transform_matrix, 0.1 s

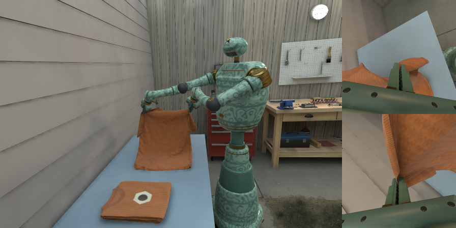R 658 -435 349, 24 -60 -76, -20 74 -65, 2. L 283 -261 346, 7 -56 -82, -49 70 -52, 3. Base. Camera 856 1129 723, -27 -93 -25, -95 29 -7
right matrix: -0.951 -0.198 0.237 0.658 -0.304 0.737 -0.603 -0.435 -0.055 -0.646 -0.761 0.349; gripper: 0.002
left matrix: -0.872 -0.486 0.066 0.283 -0.435 0.703 -0.562 -0.261 0.227 -0.519 -0.824 0.346; gripper: 0.003
base: 0.000 0.000 0.000

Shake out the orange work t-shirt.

right matrix: -0.951 -0.199 0.238 0.658 -0.306 0.736 -0.605 -0.435 -0.055 -0.648 -0.760 0.348; gripper: 0.000
left matrix: -0.871 -0.487 0.066 0.283 -0.436 0.702 -0.563 -0.260 0.228 -0.519 -0.824 0.345; gripper: 0.000
